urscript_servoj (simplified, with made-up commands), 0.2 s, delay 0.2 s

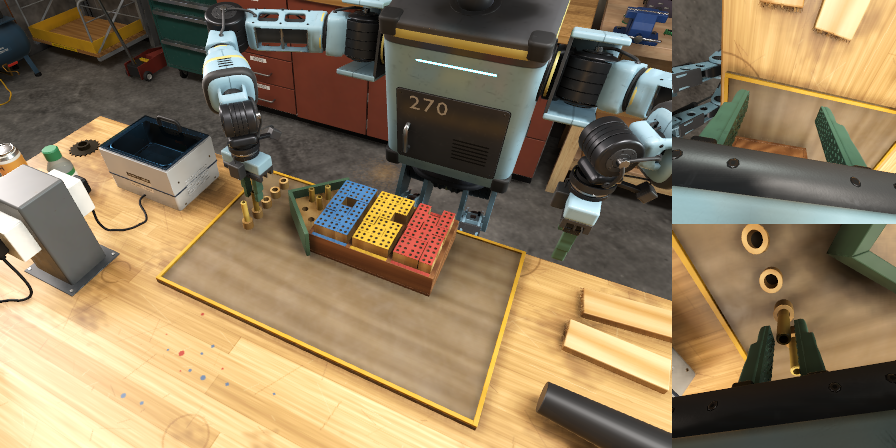R joints 116 72 -114 116 -92 77 -129, 392 -373 87, -1 0 -100, 11 99 0, 23. L joints 121 70 -100 132 98 -90 -28, 335 296 185, 0 -1 -100, 100 0 0, 70. Torso joints 489. Base. Camera 1028 187 800, -63 -33 -71, -45 89 -2
right: servoj([2.0223, 1.2547, -1.9863, 2.0309, -1.6061, 1.3448, -2.2602])
right: rq_move(203)
left: servoj([2.1071, 1.2228, -1.7409, 2.3104, 1.7159, -1.5742, -0.4940])
left: rq_move(93)
set_torso([0.489])
set_base([0.000, 0.000, 0.0000])

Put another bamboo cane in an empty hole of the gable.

right: servoj([2.0178, 1.2541, -1.9877, 2.0296, -1.6100, 1.3397, -2.2603])
